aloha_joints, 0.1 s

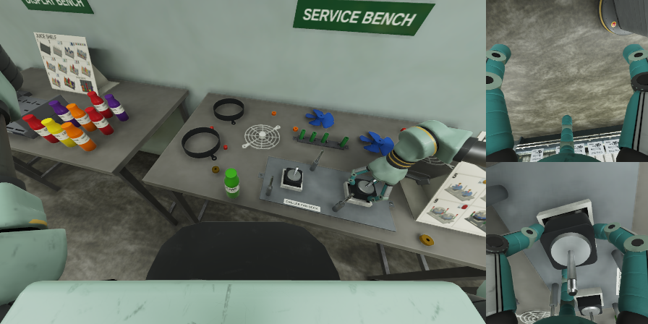R joints 106 76 -125 110 -117 84 69, 393 -445 69, 1 1 -100, -50 86 0, 66, tips 0 -40 146, 36 21 146, -35 21 146. L joints 110 24 62 107 20 128 86, 165 587 341, 0 0 -100, 0 -100 0, 142, tips 0 82 147, 71 -41 147, -71 -41 147. Torso joints 478. Base. Head 0 52. Camera 101 -1 587, 62 0 -79, 0 -100 0
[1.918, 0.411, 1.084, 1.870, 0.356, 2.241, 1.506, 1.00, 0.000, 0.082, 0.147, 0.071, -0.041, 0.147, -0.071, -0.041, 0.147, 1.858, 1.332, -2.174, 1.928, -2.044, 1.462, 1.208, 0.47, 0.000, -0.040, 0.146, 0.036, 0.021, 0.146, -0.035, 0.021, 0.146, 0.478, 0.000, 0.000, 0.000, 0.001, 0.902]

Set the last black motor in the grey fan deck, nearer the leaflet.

[1.918, 0.412, 1.084, 1.870, 0.356, 2.241, 1.506, 1.00, 0.000, 0.082, 0.147, 0.071, -0.041, 0.147, -0.071, -0.041, 0.147, 1.838, 1.326, -2.174, 1.923, -2.044, 1.439, 1.219, 0.36, 0.000, -0.007, 0.134, -0.001, -0.005, 0.126, 0.001, -0.005, 0.127, 0.478, 0.000, 0.000, 0.000, 0.001, 0.902]
